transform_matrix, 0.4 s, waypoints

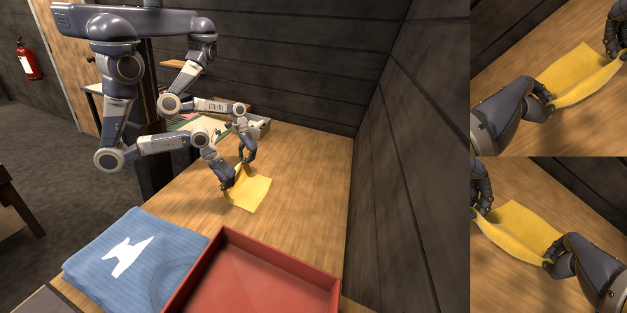R 348 -55 884, -18 13 -97, 98 11 -17, 1, tips 16 41 122, 20 58 125, 4 57 124, -12 54 122, -27 57 110. L 346 136 883, -18 -13 -98, -98 10 17, 3, tips 17 -41 122, 21 -59 125, 4 -59 125, -13 -55 121, -27 -56 109. Base. Camera 674 -651 1469, -36 75 -55, 89 46 5
right matrix: -0.081 0.980 -0.181 0.348 0.986 0.105 0.130 -0.055 0.147 -0.168 -0.975 0.884; gripper: 0.001; thumb: 0.016 0.041 0.122; index: 0.020 0.058 0.125; middle: 0.004 0.057 0.124; ring: -0.012 0.054 0.122; little: -0.027 0.057 0.110
left matrix: -0.078 -0.981 -0.179 0.346 -0.986 0.102 -0.130 0.136 0.146 0.167 -0.975 0.883; gripper: 0.003; thumb: 0.017 -0.041 0.122; index: 0.021 -0.059 0.125; middle: 0.004 -0.059 0.125; ring: -0.013 -0.055 0.121; little: -0.027 -0.056 0.109
base: 0.000 0.000 0.000

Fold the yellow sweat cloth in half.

right matrix: -0.079 0.977 -0.197 0.350 0.986 0.106 0.129 -0.056 0.147 -0.184 -0.972 0.887; gripper: 0.000; thumb: 0.017 0.051 0.118; index: 0.021 0.052 0.123; middle: 0.004 0.056 0.123
left matrix: -0.076 -0.977 -0.198 0.348 -0.986 0.103 -0.129 0.137 0.147 0.186 -0.972 0.886; gripper: 0.000; thumb: 0.017 -0.051 0.119; index: 0.021 -0.051 0.122; middle: 0.005 -0.055 0.123
